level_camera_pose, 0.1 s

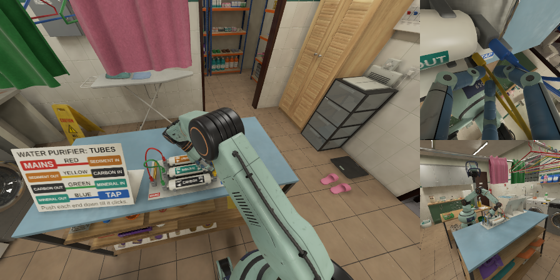R 9 601 395, 68 68 -25, 70 -72 -5, 16, tips 0 -16 146, 14 7 147, -14 8 146. Base. Head -12 46. Camera 687, 0 72 70, 100 0 0
R502650349568568475570428495016t500500500i500500500m500500500 B500500500 E500500

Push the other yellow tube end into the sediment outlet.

R503650349566570474568429482019t500501500i501505501
